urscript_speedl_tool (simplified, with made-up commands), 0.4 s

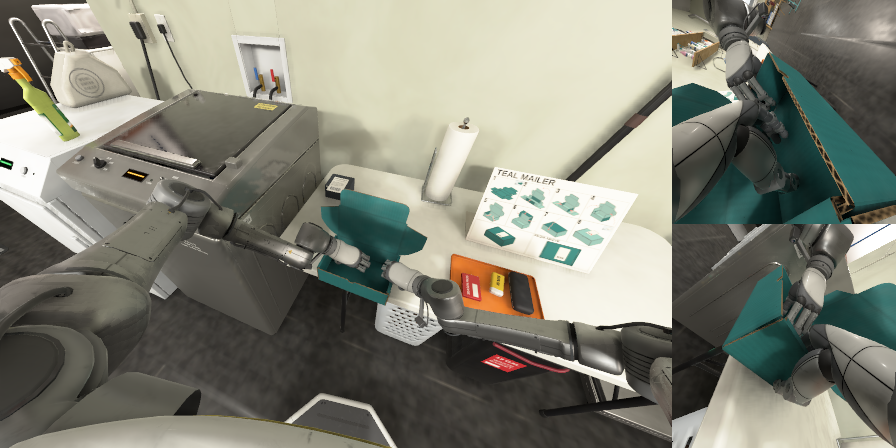R 198 698 409, 9 87 49, -80 -23 55, 6, tips 17 40 133, 24 60 133, 7 64 136, -11 71 131. L 59 705 469, 20 91 37, -93 6 36, 59, tips 13 -14 134, 24 -90 135, 7 -88 135, -11 -89 131. Base. Head 11 46. Camera 1466, 0 72 69, 100 0 0

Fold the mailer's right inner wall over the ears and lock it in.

right: speedl(in_tool([0.006, -0.003, 0.009, 0.05, -0.53, -0.09]), a=5)
right: rq_move(255)
right: set_thumb([-0.001, -0.007, 0.004])
right: set_index([0.000, 0.000, 0.000])
right: set_middle([0.001, 0.006, 0.004])
right: set_ring([0.000, 0.000, 0.000])
left: speedl(in_tool([0.000, 0.000, 0.000, 0.00, 0.00, 0.00]), a=5)
left: rq_move(116)
left: set_thumb([0.000, -0.002, 0.000])
left: set_index([0.000, 0.000, 0.000])
left: set_middle([0.000, 0.000, 0.000])
left: set_ring([0.000, 0.000, 0.000])
set_base([0.000, 0.000, 0.000])
set_head([0.00, 0.00])
